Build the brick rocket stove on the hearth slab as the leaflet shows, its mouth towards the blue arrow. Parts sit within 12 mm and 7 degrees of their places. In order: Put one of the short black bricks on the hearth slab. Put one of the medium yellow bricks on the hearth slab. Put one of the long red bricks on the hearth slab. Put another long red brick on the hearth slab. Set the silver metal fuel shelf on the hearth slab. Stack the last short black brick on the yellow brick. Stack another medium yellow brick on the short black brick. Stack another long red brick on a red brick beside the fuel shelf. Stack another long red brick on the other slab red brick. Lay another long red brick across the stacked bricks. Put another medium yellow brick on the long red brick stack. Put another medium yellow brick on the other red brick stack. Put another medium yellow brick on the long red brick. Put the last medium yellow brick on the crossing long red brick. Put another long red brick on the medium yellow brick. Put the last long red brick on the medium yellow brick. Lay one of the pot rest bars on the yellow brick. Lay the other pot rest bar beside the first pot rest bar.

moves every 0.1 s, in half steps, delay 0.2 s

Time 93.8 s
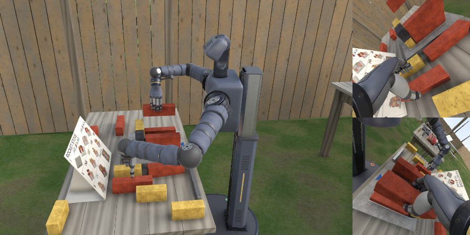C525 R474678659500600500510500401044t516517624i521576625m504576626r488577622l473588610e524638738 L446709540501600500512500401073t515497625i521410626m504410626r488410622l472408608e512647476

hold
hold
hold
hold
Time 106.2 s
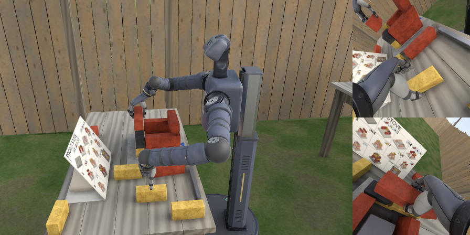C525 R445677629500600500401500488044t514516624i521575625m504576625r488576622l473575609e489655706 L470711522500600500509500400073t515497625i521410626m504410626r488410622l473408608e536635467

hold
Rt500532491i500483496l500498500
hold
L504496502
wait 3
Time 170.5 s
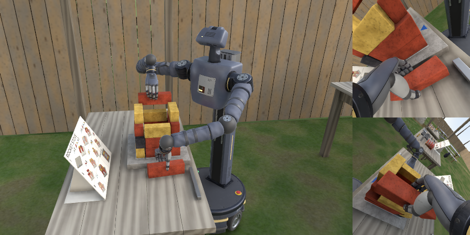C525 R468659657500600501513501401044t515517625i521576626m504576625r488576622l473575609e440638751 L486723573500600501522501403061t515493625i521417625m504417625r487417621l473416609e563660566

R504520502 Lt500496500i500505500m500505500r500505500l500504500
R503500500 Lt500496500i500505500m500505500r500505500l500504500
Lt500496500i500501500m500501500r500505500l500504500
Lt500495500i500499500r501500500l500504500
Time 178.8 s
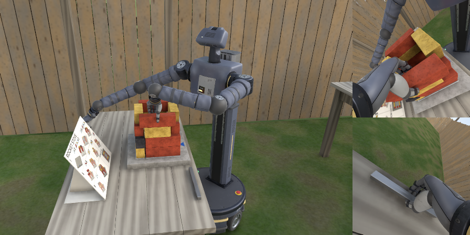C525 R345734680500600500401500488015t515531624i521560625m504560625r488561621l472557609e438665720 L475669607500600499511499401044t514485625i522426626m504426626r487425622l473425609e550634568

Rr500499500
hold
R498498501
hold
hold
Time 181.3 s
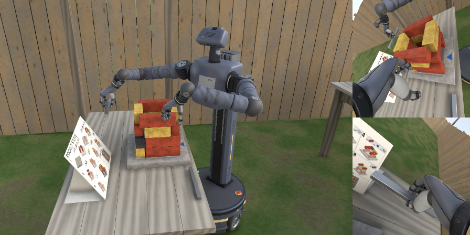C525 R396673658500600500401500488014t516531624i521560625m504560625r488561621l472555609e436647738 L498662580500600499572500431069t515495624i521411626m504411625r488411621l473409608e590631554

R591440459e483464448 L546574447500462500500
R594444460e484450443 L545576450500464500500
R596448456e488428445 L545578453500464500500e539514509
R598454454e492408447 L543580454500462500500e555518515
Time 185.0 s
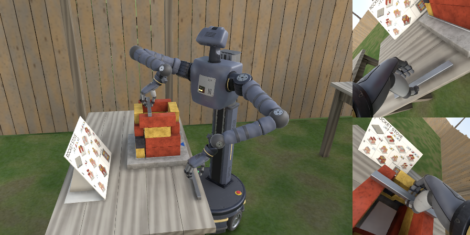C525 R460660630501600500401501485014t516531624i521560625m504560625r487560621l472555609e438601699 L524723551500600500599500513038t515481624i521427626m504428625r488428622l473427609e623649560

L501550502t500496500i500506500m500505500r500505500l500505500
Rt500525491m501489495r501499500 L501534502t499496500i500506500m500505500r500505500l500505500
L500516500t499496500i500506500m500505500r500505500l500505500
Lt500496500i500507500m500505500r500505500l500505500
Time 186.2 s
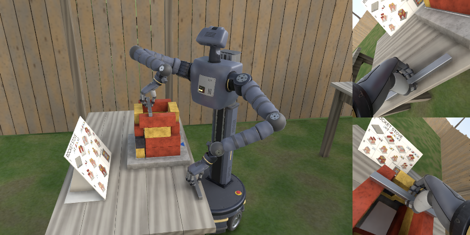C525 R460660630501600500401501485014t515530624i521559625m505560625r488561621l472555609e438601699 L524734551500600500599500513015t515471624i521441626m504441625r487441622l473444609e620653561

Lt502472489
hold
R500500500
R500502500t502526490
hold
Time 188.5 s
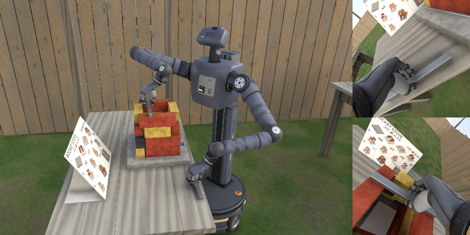C525 R460660630501600500401501485014t515530624i521559625m505559625r488561621l472555610e438601699 L524734551500600500599500512014t516471624i523442626m504442625r487442622l473446609e624677574

Rt501511497i499494498m500496498 L500462500
Rt500499500i500501500m500501500r500501500 L500436500
R500496500t500498500i500502500m500502500r500502500l500502500 L499418506
R500476500t500497500i500503500m500503500r500504500l500504500 L499404513
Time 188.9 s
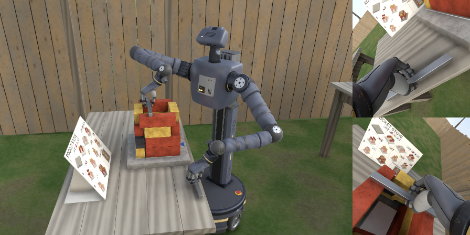C525 R460660630501600500401501485015t516530624i521559625m505560625r488561621l472555610e438601699 L524731551500600500599500512014t516471624i523442626m504442625r488442622l473446609e625676573

R495450503500496500500t500497500i500504500m500504500r500505500l500505500 L500396520
R478430518500488500500t500492500i500510500m500510500r500510500l499513500 L500396524
R459424532500482500500t500485500i500517500m500516500r500514501l500521500 L499396530
R438432547500478500500t500479500i500523500m500521500r500521501l500527500 L496398540
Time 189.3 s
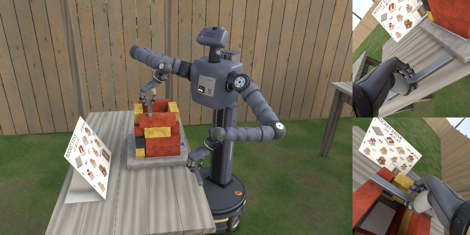C525 R460655630501600500401501484022t515526624i521563625m505563625r488564621l473559609e439599701 L524712553500600500599500512014t516471624i523442626m504442625r488442622l473446609e626669570

R425446556500478500500t500482500i500521500m499517500l500523498e496516608 L494400543
R418456561500478500500i500513500m499514500r499514500l501512498e500528610 L493406549
R418462561500478503500l500505498e505536603 L492410555
R423470558500478503500 L489414560
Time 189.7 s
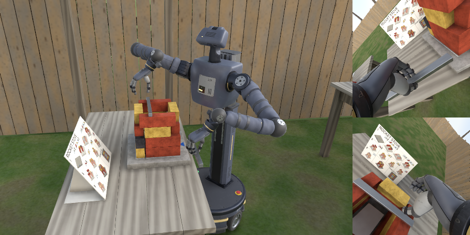C525 R448641639501600500405501469064t515507624i521586626m505584626r488585622l472588610e438600720 L523690561500600500599500512014t516471624i523442626m504442625r488442622l473446609e624664566

R431476552501480502500 L485416565t500472489i497519492r501505498
R446484541500486500500 L480422571
R462488530500490500500 L476426574
R482494516 L473432576
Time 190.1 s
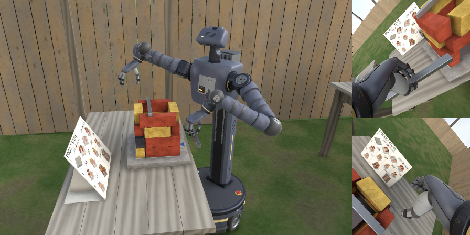C525 R431634651500600500411500455075t515502624i521592626m504592626r487592622l473591609e439608739 L521672573500600500599500512014t516471624i523442625m504442625r488442622l473446609e615660561

R495498503 L468436579
L463444583
L457450585503500500500e400442495
L453458585e413420499
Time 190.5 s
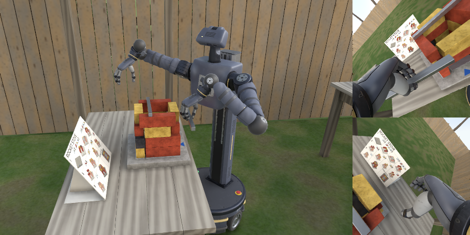C525 R426633655500600500413500451075t515502624i521592626m504592626r487592622l473590609e440611744 L515657590500600499599500512014t515472624i524443625m504442625r488442622l473446609e595655557

R501500502 L449464586e410422508
L443472585e402440521
L436478583t502471489m500506498r500504498e408436529
L431490579e412448536
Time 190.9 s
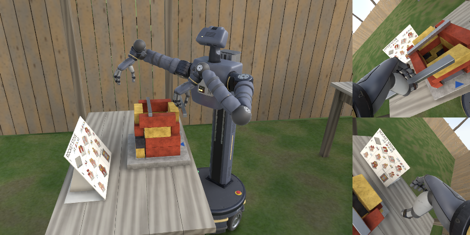C525 R426633655500600500413500451075t515502624i521592626m504592626r487592622l473590609e440611744 L505648608500600500599500513014t515472624i524443625m504442625r488442622l473446609e574641557

L430498575
L433510565e429482541
L438518551e450474533
L456524534e471482521
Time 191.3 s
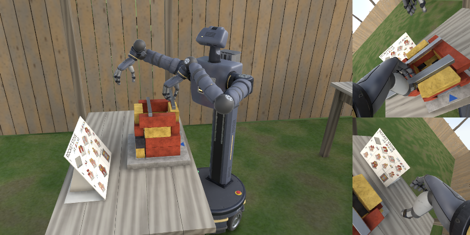C525 R426633655500600500413500451075t515502624i521592626m504592626r487592622l473590609e440611744 L491646625500600500599500513014t515472624i524443625m504442625r488442622l473446609e554631565

L474524519
L489516505
hold
hold
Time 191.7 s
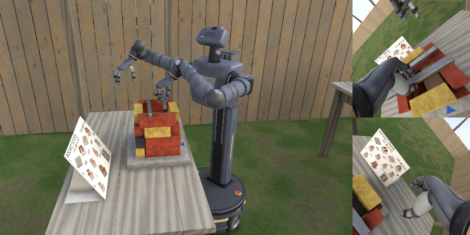C525 R426633655500600500413500451075t515502624i521592626m504592626r487592622l473590609e440611744 L480651633500600500599500513014t515472624i524443625m504442625r488442622l473446609e546628570

Lt503471489i496519491
hold
hold
L500510503499498498500
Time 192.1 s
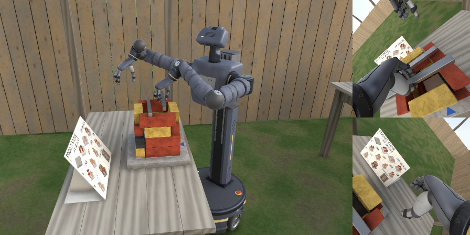C525 R426633655500600500413500451075t515502624i521592626m504592626r487592622l473590609e440611744 L480652633500600500599500513014t515472624i524443625m504442625r488442622l473446609e546629570

L496522505495496496500i494520491
L498530504
L498532501i496519491r501504499
L502528499t503470489i500518493r500501500
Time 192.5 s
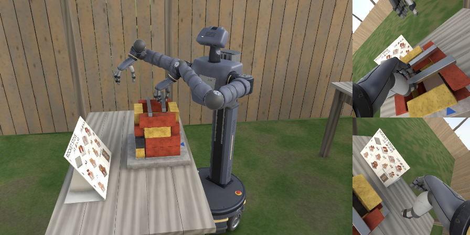C525 R426633655500600500413500451075t515502624i521592626m504592626r487592622l473590609e440611744 L480654633501600499599499514014t516472625i524444625m504442625r488441622l473446609e545629571

L502518499
L500508500
hold
L501500502
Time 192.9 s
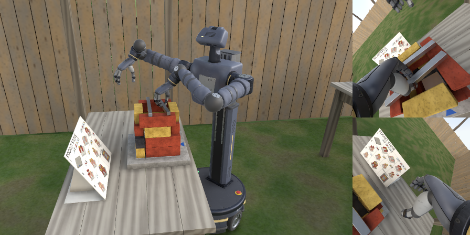C525 R426633655500600500413500451075t515502624i521592626m504592626r487592622l473590609e440611744 L480660633501600498599499515014t515471624i518441626m504442625r488444621l473446609e545633571

hold
L501500502500502500500t502472490i502520492m501506497r500501500
L501500502500510500500
L501500502500518500500
L501502502499522498500t500472489i499521490
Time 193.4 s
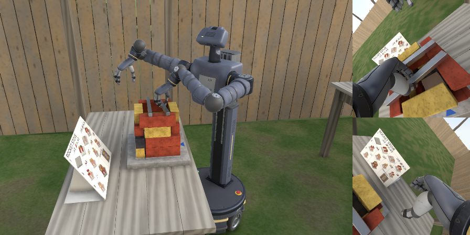C525 R426633655500600500413500451075t515502624i521592626m504592626r487592622l473590609e440611744 L480660633501600498599499514014t515471624i519441626m504442625r488443621l473446609e545633571

L501502502499520498500
L501502502500514500500r500503499
Li502520492
L502502499
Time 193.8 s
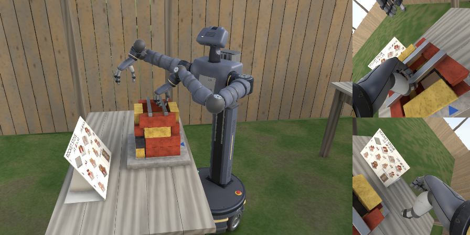C525 R426633655500600500413500451075t515502624i521592626m504592626r487592622l473590609e440611744 L480660634502600497600498500014t516471624i517441626m505443625r488444622l473446609e547634570

hold
hold
Lt499479493i503517494m500504498
Lt500493498i501505498m500501499r500501500
Lt500501500i499499500m500499500r500499500l500499500
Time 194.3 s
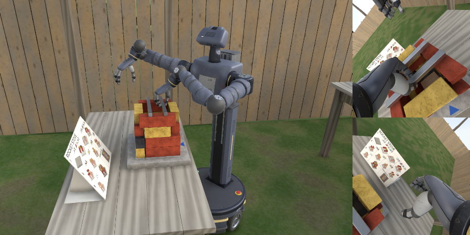C525 R426633655500600500413500451075t515502624i521592626m504592626r487592622l473590609e440611744 L480661634501600497600499498014t516471624i517441626m504443625r488445621l473446609e548634569

L500496500t500502500i498498500m500498500r500498500l500497500
L499476498t500503500i499497500m500497500r500496500l500496500
L503454493500498500500t500503500i499496500m500496500r500495500l500495500
L521446470500494500500t500510500i501489500m500493500r500484500l500482500
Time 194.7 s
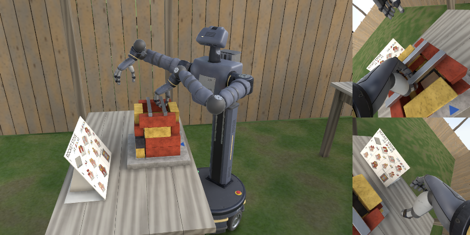C525 R426633655500600500413500451075t515502624i521592626m504592626r487592622l473590609e440611744 L480660634501600497600499498018t516473625i517439626m504441625r488444621l473445609e547634569

L539450445501492502500t500516500i502487500m500482501r500480500l500477500
L551462427501490502500t499521500i502477500m500477501r500475500l500472499
L557474418500488500500t499516500i502479500m500481501r500482501
L560484415500488500500i502485499m500485499r500486500l500490499e589500459
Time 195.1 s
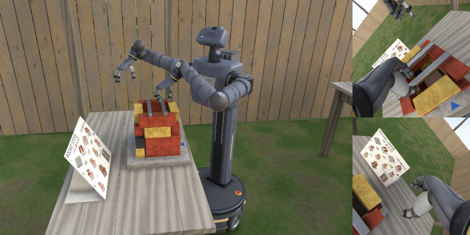C525 R426633655500600500413500451075t515502624i521592626m504592626r487592622l473590609e440611744 L484650628501600498600499501036t516482625i517430626m504432625r488429622l473428610e552630566

L560490415500488500500i502493499m500492499e595500464
L560492415500488500500l500497499
L560494415502488499500i501499500
L560498415500488497500
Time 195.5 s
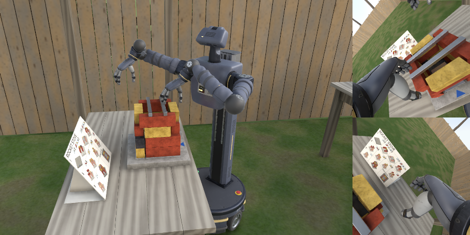C525 R426633655500600500413500451075t515502624i521592626m504592626r487592622l473590609e440611744 L496646610500600498600500510074t515498625i520409625m504410625r487409622l472409609e571630558

L560500415499488498500
L559500414500490500500
L560502415500490500500
L560504415500488500500
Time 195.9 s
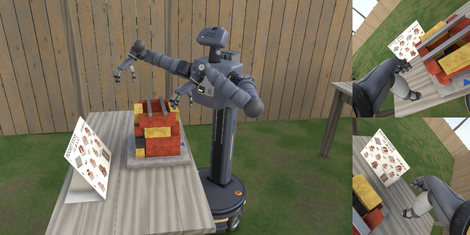C525 R426633655500600500413500451075t515502624i521592626m504592626r487592622l473590609e440611744 L509646592501600499598500519075t515498625i521408625m504408625r487408622l473407608e592632554

L560506415500488500500
L558506416500488500500
L558508416499488498500
L558512416500488500500e579496527
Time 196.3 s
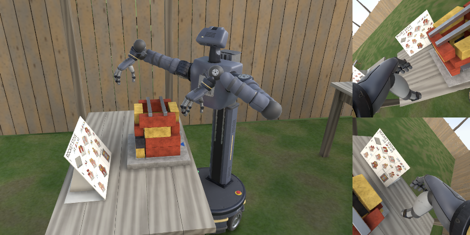C525 R426633655500600500413500451075t515502624i521592626m504592626r487592622l473590609e440611744 L522646574500600500596500527075t515498625i521408625m504408625r487408622l473407608e613635556

L558516416500488500500e575496530
L554520424500490500500e565496529
L547524435500490500500
L532526455
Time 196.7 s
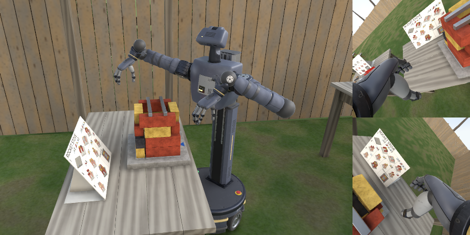C525 R426633655500600500413500451075t515502624i521592626m504592626r487592622l473590609e440611744 L535649556500600500594500535075t515498625i521408625m504408625r487408622l473407608e630635561

L519528474499496498500
L507518490
L502506496500498500500
hold
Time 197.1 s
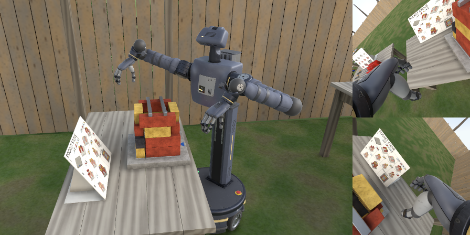C525 R426633655500600500413500451075t515502624i521592626m504592626r487592622l473590609e440611744 L542654546500600500592500540075t515498625i521408625m504408625r487408622l473407608e639635566

hold
hold
hold
hold
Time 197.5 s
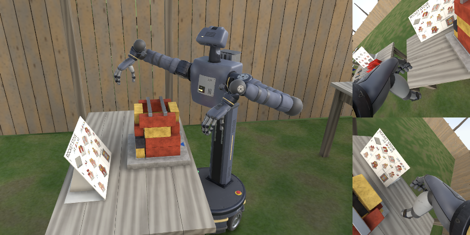C525 R426633655500600500413500451075t515502624i521592626m504592626r487592622l473590609e440611744 L543655545500600500591500540075t515498625i521408625m504408625r487408622l473407608e639635566

hold
hold
hold
hold
